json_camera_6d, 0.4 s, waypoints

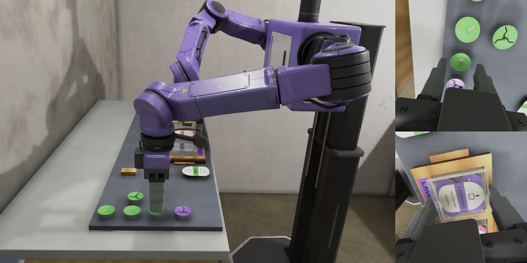R -46 30 1025, -4 93 36, -100 -2 -6, 84. L -85 144 727, -4 93 36, -5 -36 93, 45. Base. Camera 454, 4 -93 -36
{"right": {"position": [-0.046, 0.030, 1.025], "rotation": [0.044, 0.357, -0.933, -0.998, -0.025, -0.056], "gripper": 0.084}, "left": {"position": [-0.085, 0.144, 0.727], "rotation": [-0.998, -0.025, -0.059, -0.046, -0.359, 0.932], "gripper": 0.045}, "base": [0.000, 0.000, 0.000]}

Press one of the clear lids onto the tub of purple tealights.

{"right": {"position": [-0.046, 0.042, 1.029], "rotation": [0.044, 0.357, -0.933, -0.998, -0.025, -0.056], "gripper": 0.076}, "left": {"position": [-0.085, 0.144, 0.727], "rotation": [-0.998, -0.025, -0.060, -0.047, -0.359, 0.932], "gripper": 0.045}, "base": [0.000, 0.000, 0.000]}
